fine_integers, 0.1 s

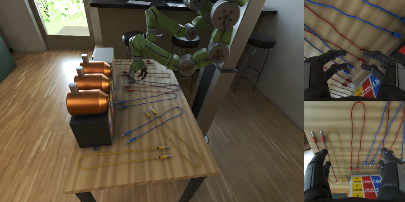R 353 -163 188, 0 0 -100, 0 100 0, 126, tips 18 -74 147, 18 74 147, -18 74 147, -18 -74 147. L 461 51 91, 1 -2 -100, 85 52 0, 35, tips 18 26 131, 18 -25 131, -18 -25 131, -18 25 131. Base. Camera 515 921 672, -14 -74 -66, -99 13 6
35274,-16323,18756,-4,-31402,0,12610,1842,-7382,14668,1842,7364,14674,-1842,7364,14674,-1842,-7363,14674,46117,5135,9136,15327,27250,-206,3537,1843,2636,13079,1842,-2501,13057,-1842,-2500,13057,-1842,2475,13055,0,0,0

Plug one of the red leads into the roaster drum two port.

35253,-16310,18758,-3,-31403,-5,12610,1842,-7381,14668,1842,7362,14675,-1842,7362,14675,-1842,-7362,14674,47556,3481,7673,10581,29294,-81,3040,1842,2436,13079,1842,-2401,13057,-1842,-2400,13057,-1842,2375,13055,-7,20,0
